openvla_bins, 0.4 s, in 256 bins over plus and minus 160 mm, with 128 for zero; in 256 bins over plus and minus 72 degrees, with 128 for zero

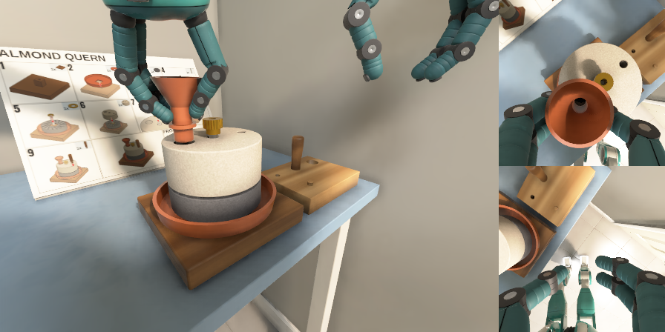R 155 -104 217, 0 93 38, 99 6 -16, 34, tips 0 -26 146, 12 24 146, -12 25 147. L -80 -71 252, -1 74 67, 100 5 -3, 16, tips 0 17 145, 12 -18 146, -12 -16 146. Base. Head 8 22. Camera 1006, 0 -93 -37

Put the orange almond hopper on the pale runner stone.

128 128 128 128 128 128 68 128 128 128 128 128 128 128 128 128 128 137 132 125 128 128 2 128 128 128 128 128 128 128 128 128 128 128 128 128 128
